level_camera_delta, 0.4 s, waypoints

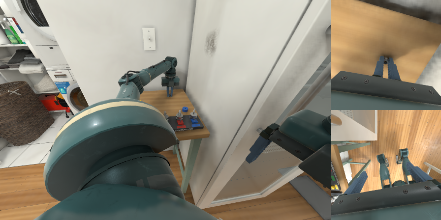R 205 211 72, 0 100 0, 43 0 -90, 110. L 30 362 676, 0 100 0, 99 0 14, 13. Base. Head 65 36. Camera 379, 0 59 81, 100 0 0

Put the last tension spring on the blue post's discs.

R500500500 L508470482500500500495 B500500500 E500500
